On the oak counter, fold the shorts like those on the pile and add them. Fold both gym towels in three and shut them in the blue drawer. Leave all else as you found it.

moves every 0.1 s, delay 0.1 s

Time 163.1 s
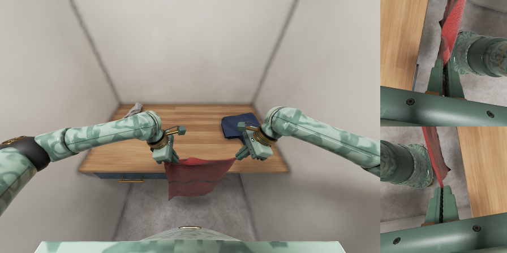C545 R551614320466594500500500600002e626563275 L489617320535594500501500400005e401568295 E500546

hold
hold
hold
hold
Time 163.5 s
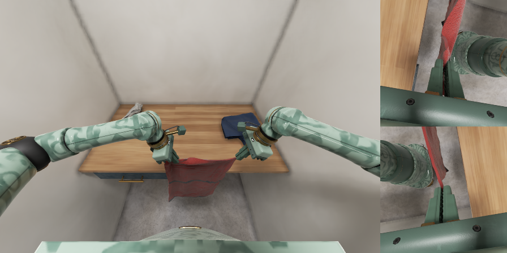C545 R551614320466594500500500600002e626563275 L489617320535594500501500400005e401568295 E500546

hold
hold
hold
hold
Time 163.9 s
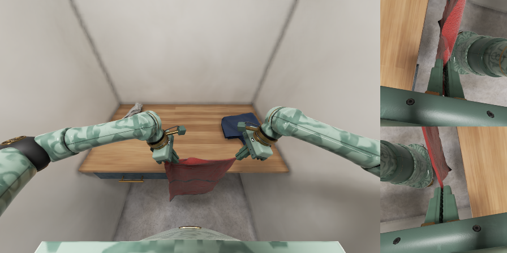C545 R551614320466594500500500600002e626563275 L489617320535594500501500400005e401568295 E500546

hold
hold
hold
hold
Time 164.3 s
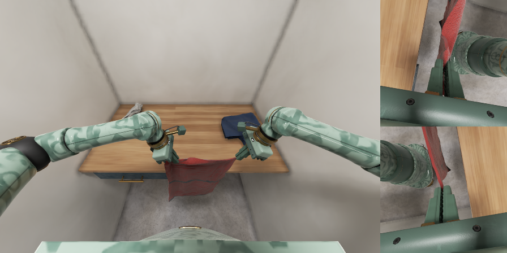C545 R551614320466594500500500600002e626563275 L489617320535594500501500400005e401568295 E500546

hold
hold
hold
hold
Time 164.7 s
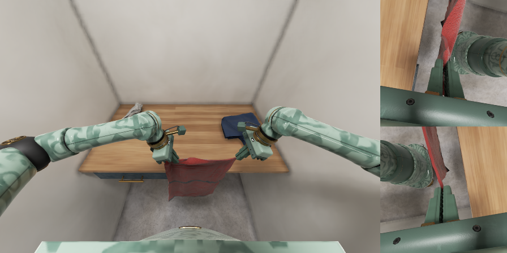C545 R551614320466594500500500600002e626563275 L489617320535594500501500400005e401568295 E500546

hold
hold
hold
hold
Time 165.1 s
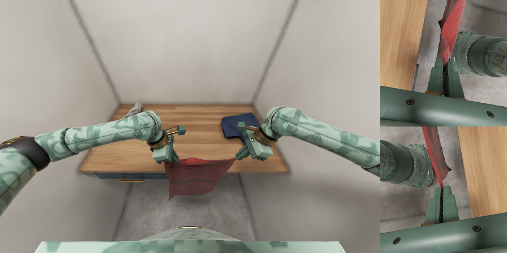C545 R551614320466594500500500600002e626563275 L489617320535594500501500400005e401568295 E500546

hold
hold
hold
hold
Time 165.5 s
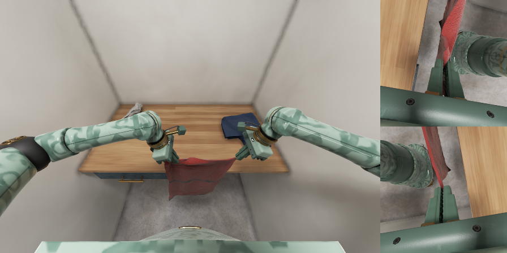C545 R551614320466594500500500600002e626563275 L489617320535594500501500400005e401568295 E500546

hold
hold
hold
hold
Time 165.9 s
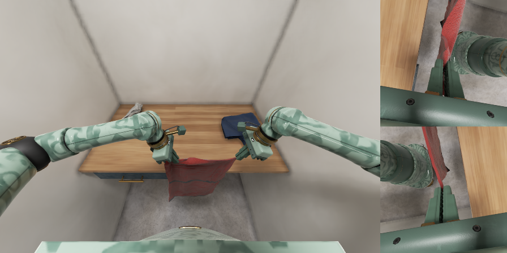C545 R551614320466594500500500600002e626563275 L489617320535594500501500400005e401568295 E500546

hold
hold
hold
hold
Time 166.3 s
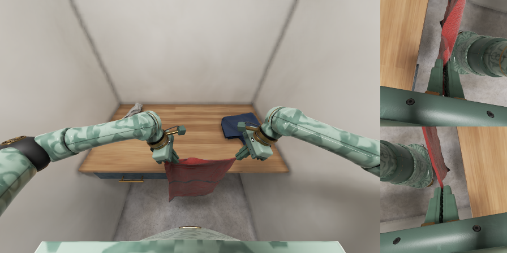C545 R551614320466594500500500600002e626563275 L489617320535594500501500400005e401568295 E500546

hold
hold
hold
hold
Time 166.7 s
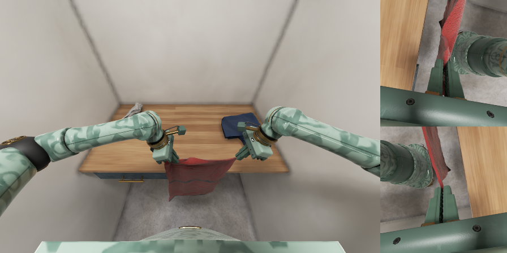C545 R551614320466594500500500600002e626563275 L489617320535594500501500400005e401568295 E500546

hold
hold
R501500500 L501499500
R507502502500500499500 L507499502500501502500
R514503504500500497500 L514498504500501504500
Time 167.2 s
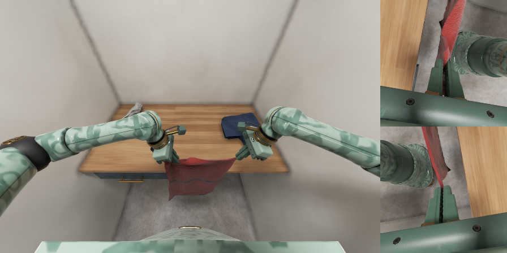C545 R552615321467594500500500600002e626563274 L490617320534594500500500400005e403567296 E500546

R518504505500500496500 L518498505500501505500
R518504506500501496500 L519497506500500504500
R517504505500501496500 L518497505500500504500
R516504505500500496500 L517497504500501504500
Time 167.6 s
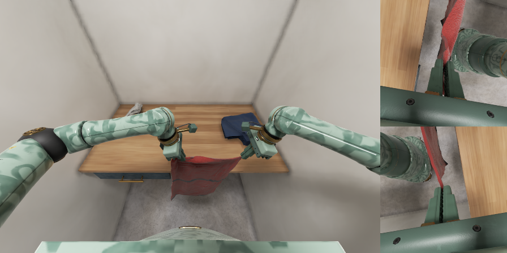C545 R559617323472596500500500600002e627562273 L497616323528596500500500400005e412565302 E500546

R511502503 L511498503
L504499501
hold
hold
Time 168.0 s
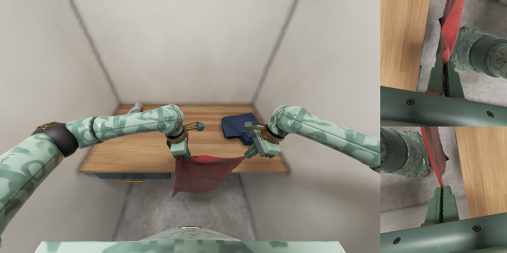C545 R562617324474597500500500600002e628562273 L500616324525597500500500400005e416565304 E500546

L499500499500500500500
hold
R500501500
R500504500e500505500 L500504500e500504500
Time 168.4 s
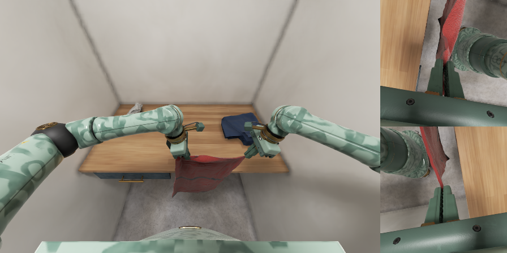C545 R562617324474597500499500600002e627562273 L500616324525597500500500400005e416565304 E500546

R500510499e500511500 L500510500e500508502
R500516499e501516501 L500516499e499512503
R500521500e501520501 L500520500e499515504
R500525500e500523501 L500525500e499519503
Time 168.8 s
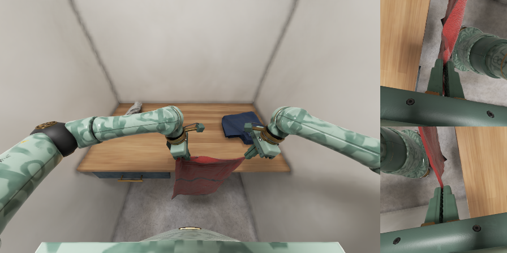C545 R562618323474597500500500600002e628562272 L500616323525597500500500400005e416564304 E500546

R500526500e500523501 L500526500e499521503
R500523500e501522501 L499523500e499520503
R500521500e501521501 L499521499e499519504
R500521499e501521502 L500521499e499519504
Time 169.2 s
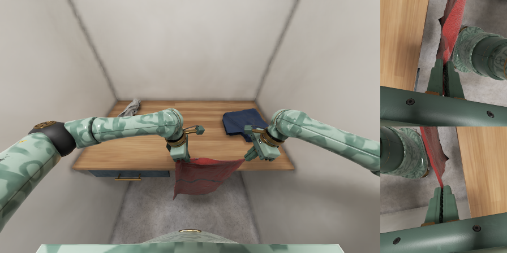C545 R562619321474597500500500600002e628562271 L500618321525597500500500400005e415563304 E500546

R500522499e501522502 L500521499e500520504
R500520500e501521502 L500519500e500519504
R500520500e501520502 L500520500e500519504
R500519499e501520502 L500520499e500519505
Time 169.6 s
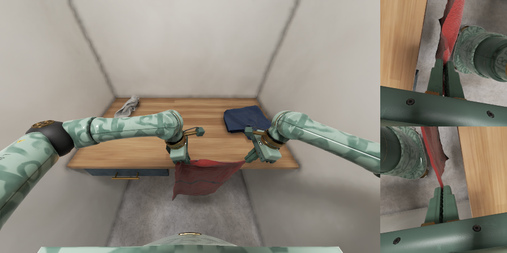C545 R562620319474597500500500600002e629562269 L500618319525597500500500400005e415562304 E500546

R500520499e502521502 L500520499e499519505
R500522499e501522502 L500521500e499520505
R500522500e501522502 L500521500e499520505
R500521500e501521503 L500521499e499519505
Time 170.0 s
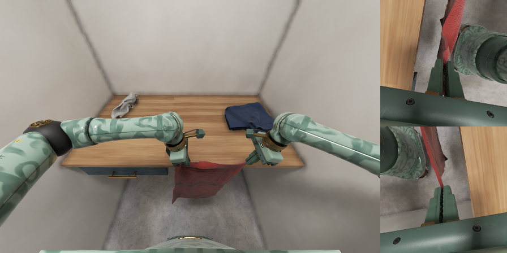C545 R562619317474597499500500600002e629561268 L500618317526597500500500400005e415561303 E500546

R500520500e502520503 L500520499e499519506
R500520499e502521503 L500520500e499519506
R500520499e502522502 L499521500e499519507
R500518499e502521503 L499518499e499517507
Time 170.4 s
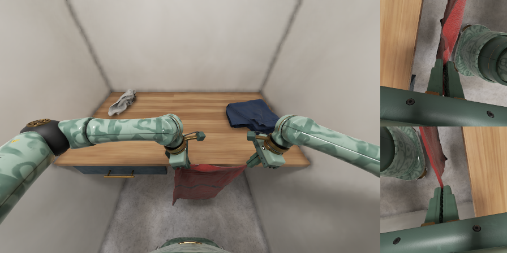C545 R562619314474597500500500600002e630562265 L500617314526597500500500400005e414560303 E500546

R500512500e502516503 L500512499e499512507
R500505500e501509502 L500505499e500504505
hold
hold
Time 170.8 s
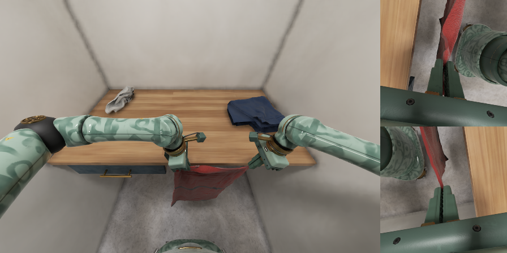C545 R562616312474596500500500600002e631561264 L500615312526597500500500400005e414558303 E500546

hold
L500501500
hold
hold
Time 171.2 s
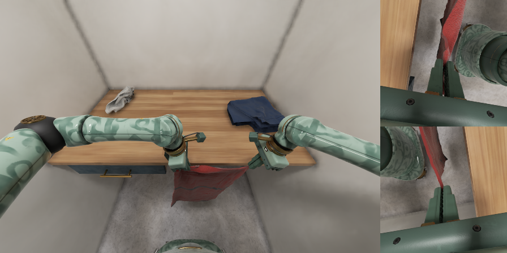C545 R562617312474597500500500600002e631561264 L500615312526597500500500400005e414558303 E500546

B501500500
B505500500
B510500500
B516500500
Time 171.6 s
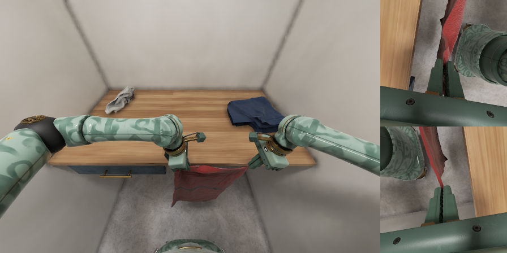C545 R562617312474597500500500600002e631561265 L500615312526597500500500400005e414558303 E500546

B520500500
B523500500
B524501500
B525501501
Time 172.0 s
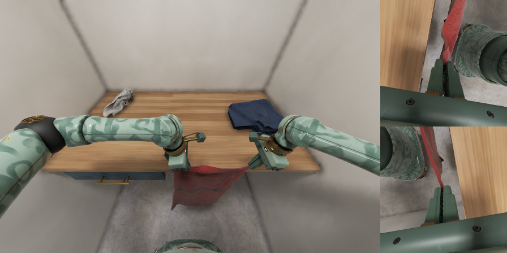C545 R562617312474596500500500600002e631561264 L500615312526597500500500400005e414558303 E500546

B526500501
B525500500
B522500500
B519500500
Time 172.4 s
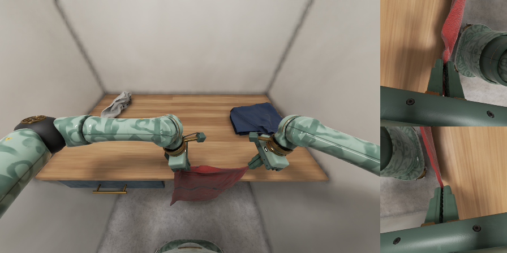C545 R562617312474596499499500600002e631561264 L500615312526597500500500400005e414558302 E500546

B515500500
B510501500
B505500500
hold
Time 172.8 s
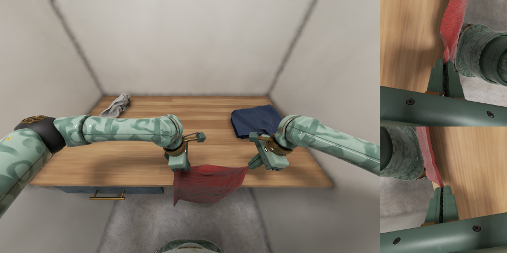C545 R562617312474596499500500600002e631561264 L500615312526597500500500400005e414558302 E500546

hold
hold
hold
hold
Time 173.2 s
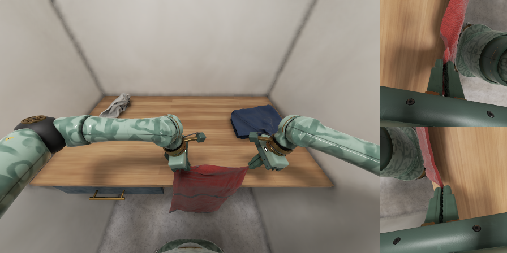C545 R562617312474597500500500600002e631561264 L500615312526597500500500400005e414558303 E500546

hold
R500499506502500500500 L500499506502500500500
R500499513504500500500 L500500513504500500500
R500500516506500500500 L500500516506500500500
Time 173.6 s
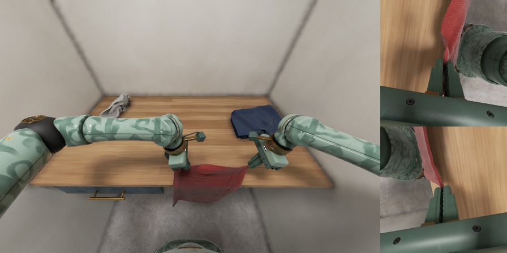C545 R562617315474596502499498600002e630561265 L500615314526597502500502400005e414558303 E500546

R500500517507501500500 L500500517507501500500
R500500518507501500500 L500499518507501500500
R500499519507500500500 L501499519507500500500
R500500521508500500500 L501500521508500500500
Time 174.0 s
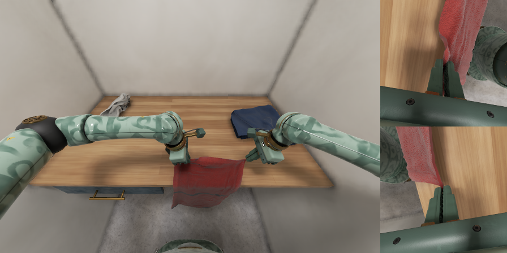C545 R562617322474596511499488599002e629563266 L500615322526596511500512401005e415558303 E500546

R501500522508501500500 L500500522508500500500
R501500523508501500500 L500500523508500500500
R500499525507500500500 L500500525508500500500
R499500526507500500500 L500500526507500500500
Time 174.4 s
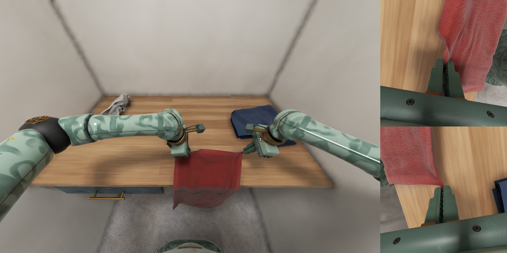C545 R563617331474594520500479598002e628564268 L500615331525595520500521402005e416559303 E500546

R500500528507500500500 L499500528507500499500
R500500529507500500500 L499501529507500500500
R500500530508501500500 L500501530507500500500
R500500530508501500500 L500501531508500500500
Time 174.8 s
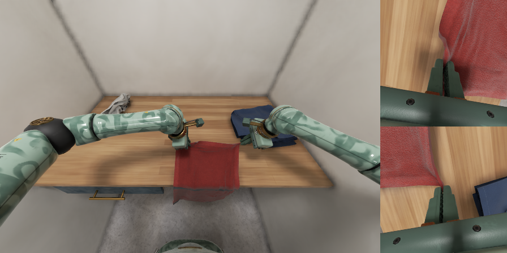C545 R563618344474592530500469595002e624568272 L500616344526592530500531405005e418560304 E500546

R500500530508500500500 L500501530508500500500
R500500531507500499500 L499501530508500500500
R500501530507500499500 L500501530507500500500
R500501529507500500500 L500501529506500499500
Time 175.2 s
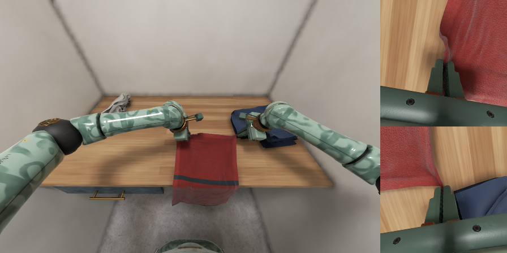C545 R562618357474589538499460592002e619571277 L500617357526589539500540408005e421561304 E500546

R500501528506501500500 L500501528506500500500
R500500526505501500500 L500501526506500500500
R500501525505500500500 L500502525505500500500
R501501523505500500500 L500502523505500500500
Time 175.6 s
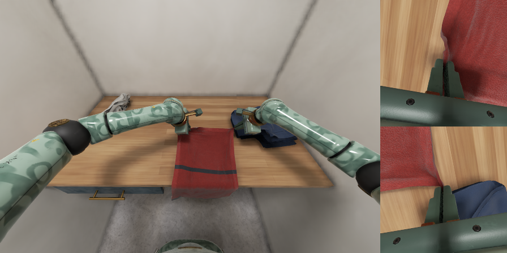C545 R563619368474586544500454589002e613573282 L500617368526586545500546411005e425563305 E500546

R500501522505500500500 L500501521504500500500
R500501520504501500500 L499501520504500500500
R500501518503501500500 L500501518504500500500
R500501517503500500500 L500502517504500500500
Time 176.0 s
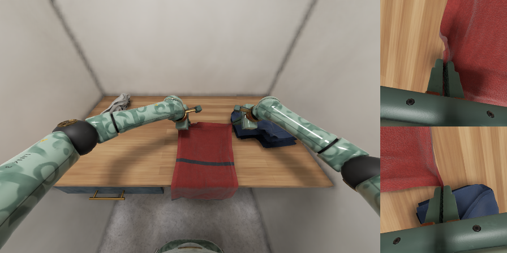C545 R562620377474583549500450586002e608574286 L500618377526583549500551414005e430563305 E500546

R500501516504500500500 L500502516503500500500
R500500515504500500500 L499501515503500500500
R500500514 L500501513503500500500
R500500508502500500500 L500501508
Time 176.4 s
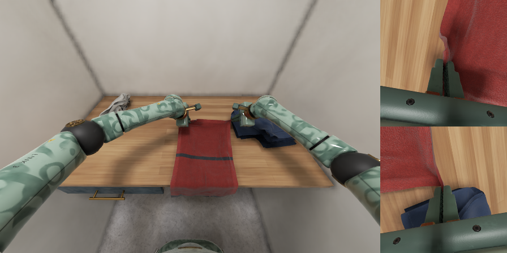C545 R562621384474582552500446584002e604574289 L500619384526582552499554416005e434564306 E500546

R500500502
L500499500501500500500
hold
L499499499
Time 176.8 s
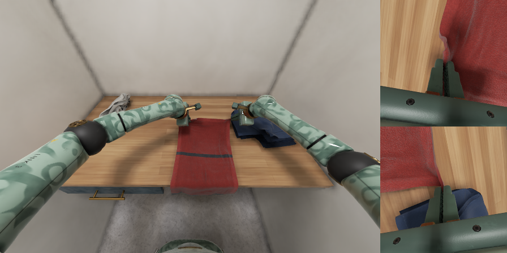C545 R562621385474581553500445584002e604574289 L500619385526581553500554416005e434564306 E500546

hold
hold
hold
hold
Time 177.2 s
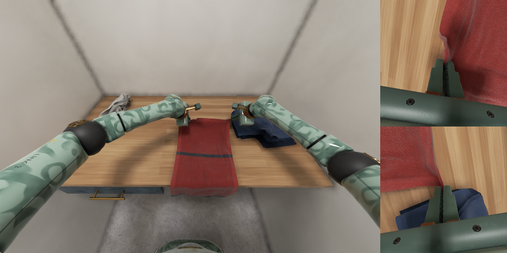C545 R562621384474581553500446584002e604574289 L500619384526581552500554416005e434564306 E500546

hold
hold
hold
hold
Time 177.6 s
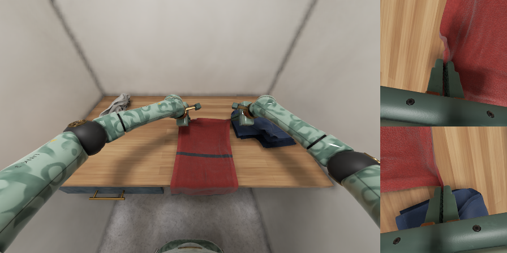C545 R562621384474581553500446584002e604574289 L500619384526581552500554416005e434564306 E500546

hold
hold
hold
hold
